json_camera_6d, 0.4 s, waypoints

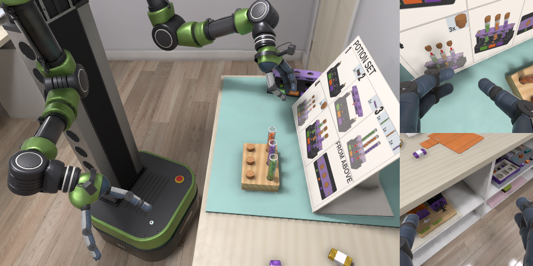R -177 217 680, 64 77 3, -66 56 -50, 126, tips 0 -75 146, 12 74 147, -12 74 147. L 262 -125 909, 51 81 28, -59 57 -57, 32, tips 0 25 145, 12 -25 147, -12 -25 146. Base. Camera 705, -8 -71 -70
{"right": {"position": [-0.177, 0.217, 0.680], "rotation": [0.401, -0.299, -0.866, -0.658, 0.564, -0.499], "gripper": 0.126, "thumb": [0.000, -0.075, 0.146], "index": [0.012, 0.074, 0.147], "middle": [-0.012, 0.074, 0.147]}, "left": {"position": [0.262, -0.125, 0.909], "rotation": [0.625, -0.130, -0.769, -0.588, 0.570, -0.574], "gripper": 0.032, "thumb": [0.000, 0.025, 0.145], "index": [0.012, -0.025, 0.147], "middle": [-0.012, -0.025, 0.146]}, "base": [0.000, 0.000, 0.000]}

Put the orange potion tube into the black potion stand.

{"right": {"position": [-0.177, 0.217, 0.680], "rotation": [0.400, -0.299, -0.866, -0.658, 0.564, -0.499], "gripper": 0.126, "thumb": [0.000, -0.075, 0.146], "index": [0.012, 0.074, 0.147], "middle": [-0.012, 0.074, 0.147]}, "left": {"position": [0.184, -0.037, 0.813], "rotation": [0.238, -0.419, -0.876, -0.725, 0.524, -0.448], "gripper": 0.034, "thumb": [0.000, 0.026, 0.145], "index": [0.012, -0.025, 0.147], "middle": [-0.012, -0.026, 0.146]}, "base": [0.000, 0.000, 0.000]}
